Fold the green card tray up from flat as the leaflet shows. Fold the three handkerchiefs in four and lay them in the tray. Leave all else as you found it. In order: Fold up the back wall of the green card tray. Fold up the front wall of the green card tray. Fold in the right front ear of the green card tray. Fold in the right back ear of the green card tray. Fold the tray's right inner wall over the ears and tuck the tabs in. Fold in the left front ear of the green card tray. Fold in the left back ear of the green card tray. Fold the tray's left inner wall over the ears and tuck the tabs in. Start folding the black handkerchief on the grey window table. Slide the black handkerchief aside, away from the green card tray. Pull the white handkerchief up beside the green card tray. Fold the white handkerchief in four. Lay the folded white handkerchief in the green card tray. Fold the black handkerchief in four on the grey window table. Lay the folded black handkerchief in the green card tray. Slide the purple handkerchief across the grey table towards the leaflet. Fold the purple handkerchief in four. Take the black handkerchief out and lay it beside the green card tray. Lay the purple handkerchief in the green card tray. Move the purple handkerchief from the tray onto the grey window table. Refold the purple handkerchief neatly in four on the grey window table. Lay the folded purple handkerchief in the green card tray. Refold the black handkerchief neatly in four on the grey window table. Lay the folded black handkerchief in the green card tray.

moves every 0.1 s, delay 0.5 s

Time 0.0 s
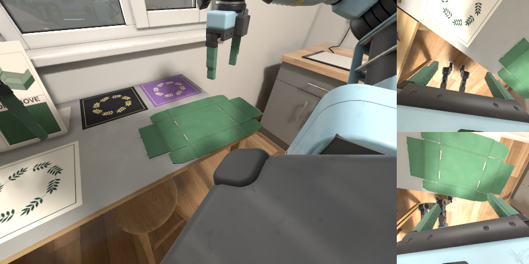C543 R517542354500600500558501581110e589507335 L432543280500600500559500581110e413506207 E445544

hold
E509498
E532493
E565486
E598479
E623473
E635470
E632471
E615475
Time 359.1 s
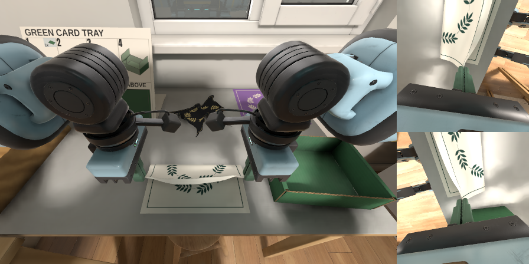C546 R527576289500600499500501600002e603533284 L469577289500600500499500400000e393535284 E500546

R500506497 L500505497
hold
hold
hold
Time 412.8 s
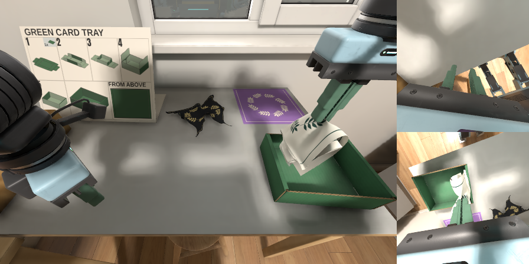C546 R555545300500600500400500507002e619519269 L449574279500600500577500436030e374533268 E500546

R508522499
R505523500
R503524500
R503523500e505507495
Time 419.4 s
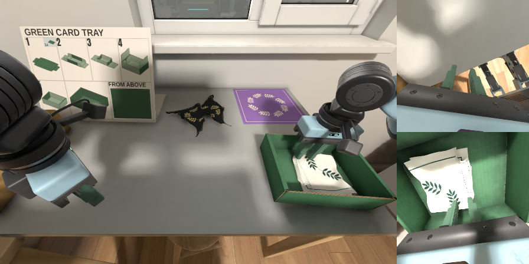C546 R574590311500600500400500509023e631541260 L449574279500600500577500436030e374533268 E500546

R500499500500500500503
hold
R500500500500500500497
hold
R500497500
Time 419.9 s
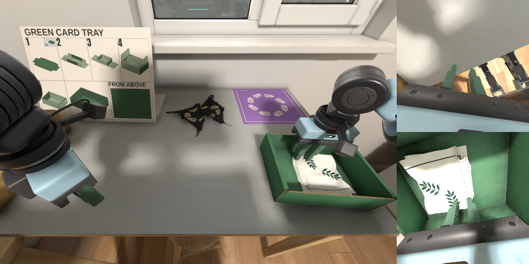C546 R574591312500600500400500509020e630541260 L449574279500600500577500436030e374533268 E500546

R500491500500500500496
R500483500500500500509
R499476499
R497472496
R494472493e499488501
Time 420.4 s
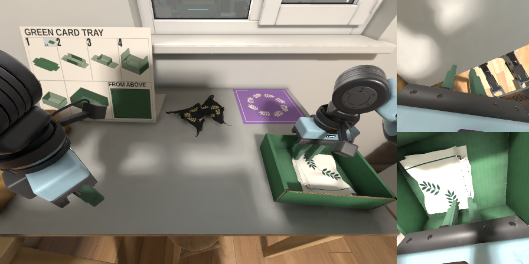C546 R574591312500600500400500509023e630541260 L449574279500600500577500436030e374533268 E500546

R492473490e499486500 Le499498499
R492474489
R493476490
R495483492
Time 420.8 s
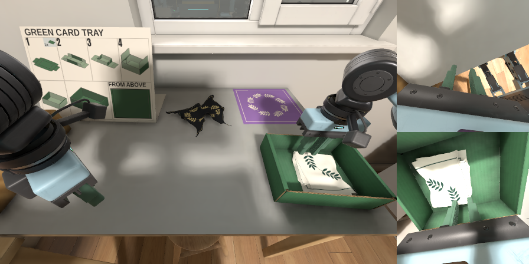C546 R573583311500600500400500509022e630539260 L449574279500600500577500436030e374533268 E500546

R497489495
hold
hold
hold
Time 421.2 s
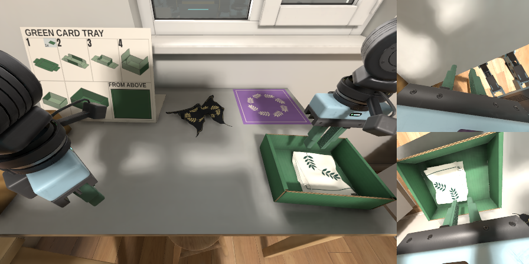C546 R570572307501600500400500509022e629534261 L449574279500600500577500436030e374533268 E500546

R497500503500504501500 L500500503500501500500
R493500506500509501503 L499500505500503500500
R489499510500513500500 L498500508500505500500
R487499513500516500500 L498500510500506500500
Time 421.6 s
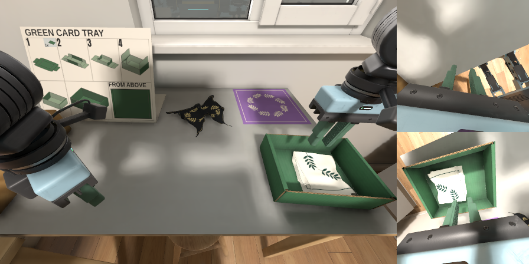C546 R569567305501600500400501509022e629532261 L449574279500600500577500436030e374533268 E500546

R486498514500518500500 L498501510500506500500
R486499513500519500500e486493512 L498501510500506500500
R486499513500518500500 L498500511500506500500
R486498513501518500503 L498500511500506500500
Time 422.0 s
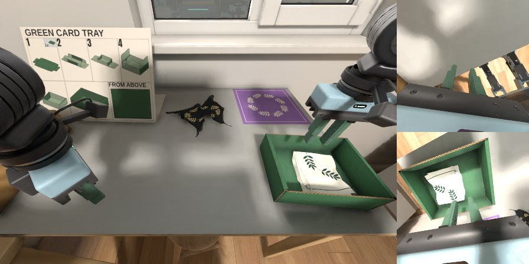C546 R567567307500600500402500518025e628532262 L449574281500600500575500433030e374533268 E500546

R486498514501518500500 L498500511500506500500
R486499514500518500500 L498500510500506500500
R486499513500518500500 L498500510500506500500
R486499513500518500500 L498500511500507500500
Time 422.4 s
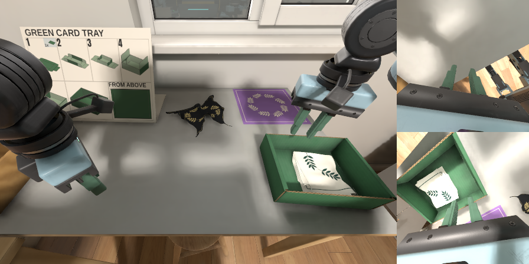C546 R562567312500600499408500540025e623530268 L449575285500600500569500428030e374534269 E500546

R486500514500518500500e485494510 L498500511501506500500
R486502514501518500503 L499500510501506500500
R485506515501518500500 L498499510500506500500
R486509516500518500500 L498499510500506500500
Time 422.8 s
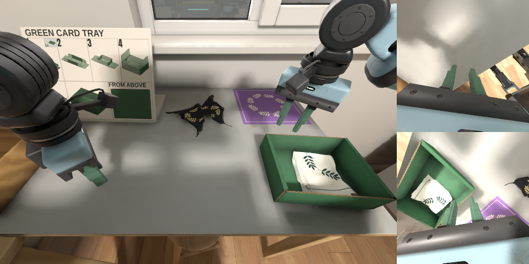C546 R555566319500600499425500566028e617528274 L448575290500600499561500421030e375535269 E500546

R485512517500518500500 L498500511500506500500
R485512517501518500500 L498500511500506500500
R485512517501518500500 L498500511500506500500e501497501
R485512517500518500500 L498500510500506500500
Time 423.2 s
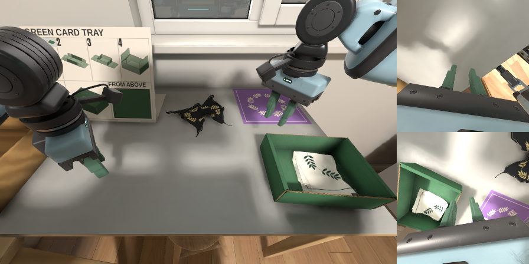C546 R549566325500600500446500584031e610526279 L447574294500600500553500415030e375536270 E500546

R485513517500518500500e481501509 L498500510500506500500
R485513517501518500500 L498501511501506500500
R485511517501518500500 L498500511501506500500
R485513516500518500500 L499500510500507500500
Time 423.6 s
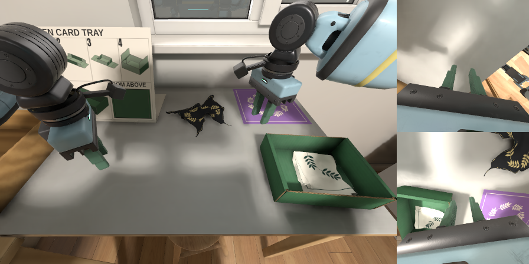C546 R542571332500600500471500596031e602528284 L446574299500600499545500411030e376536271 E500546

R486518516500518500500 L498500510500506500500
R487524514501517500500 L498500510500506500500
R489524511501514500500 L498500509500505500500
R493520507500510500500 L499500506500503500500
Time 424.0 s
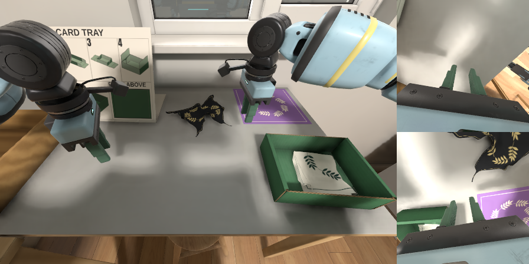C546 R537576339500600500495500600031e594529288 L445574303500600500538500407030e377536272 E500546

R496512504500505501500 L500500503
hold
R500500500501500500500
hold
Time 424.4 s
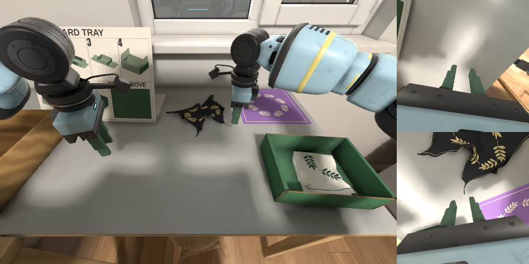C546 R530584346500600500522500598031e585533292 L445574308500600500529500404030e378536273 E500546

hold
R501503500500500500495 L500500500500501500500
R501506500500500500491
R501508500
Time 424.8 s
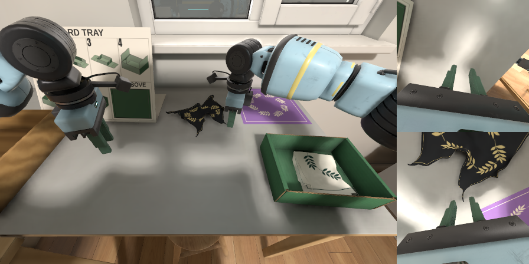C546 R528589348500600500531501595031e582536293 L445574309500600499526500404030e379536273 E500546

R501507500
hold
hold
hold
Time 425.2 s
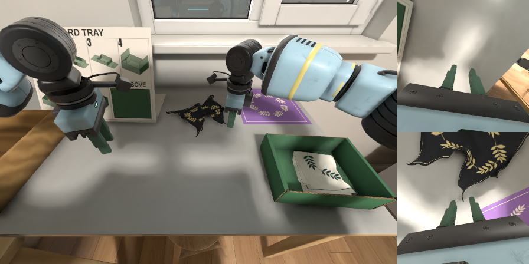C546 R528590348500600500531500595031e583536293 L445574309500600499525500403030e379536273 E500546

R500501500
hold
hold
hold
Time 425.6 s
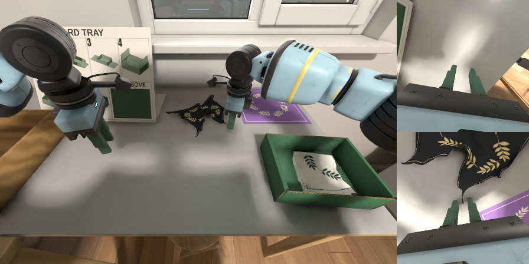C546 R529592348500600500531500595022e583538293 L445574309500600499525500403030e379536273 E500546

hold
R500501500
R500503500500500500496
R500503500
R500502500500500500496
R500503500
R500503500500500500496
hold
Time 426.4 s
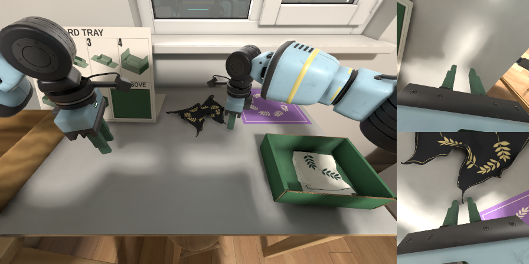C546 R529593348500600500531500595022e583538293 L445574309500600499525500403030e379536273 E500546

R501503501
hold
hold
hold
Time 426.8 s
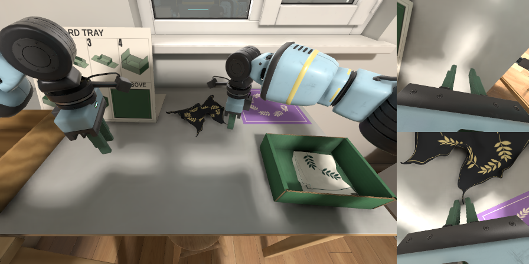C546 R529593348500600500531500595014e583538293 L445574309500600500525500403030e379537273 E500546

R501503501500501499503
hold
hold
R500503500500500500495
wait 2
R501504501500500499497
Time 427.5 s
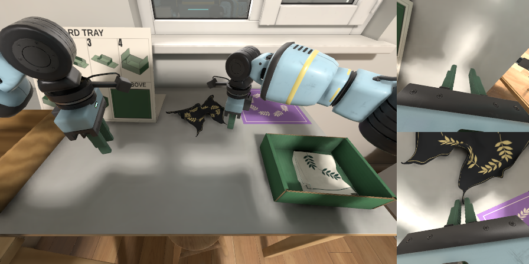C546 R529593348500600500532500595013e583538293 L445574309500600500525500403030e379537273 E500546

R501503501
R501503501500500500505
hold
R501503501500500500495
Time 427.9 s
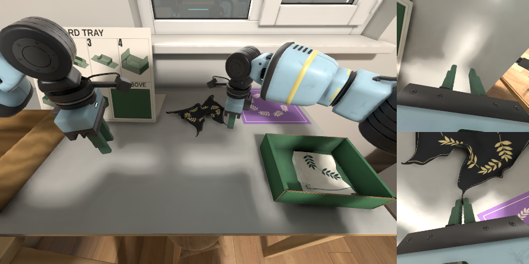C546 R529593348500600500532501595007e583538293 L445574309500600500525500403030e379537274 E500546

hold
hold
hold
hold
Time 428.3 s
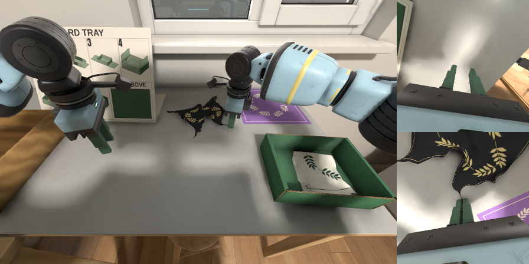C546 R529593348500600500532501595004e583538293 L445574309500600500525500403030e379537273 E500546

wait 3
R499500498
R498496494
R494493488
R491493483501501500500
R488496481500503500500
R488499481500503500500
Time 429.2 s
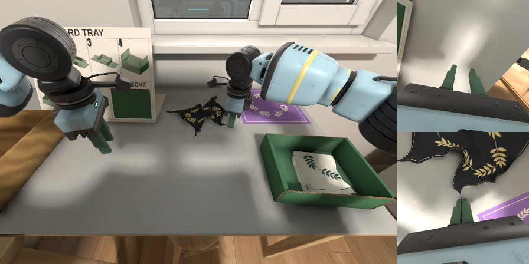C546 R529593348499600500531501595002e583538293 L445574309500600500525500403030e379537273 E500546

R488500480500503500500
R488500479500503500500
R488500479499503500500e501495499
R488500480499502500500e499497500
